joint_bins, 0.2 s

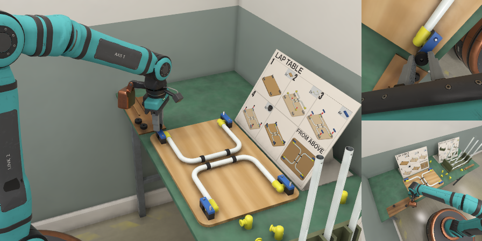R joints -23 3 118 0 58 -113, 590 220 759, 0 0 -100, -70 -71 0, 25. Camera 138 -903 1546, 36 76 -54, 90 -44 -1

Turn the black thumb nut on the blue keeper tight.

128 128 128 128 127 212 0
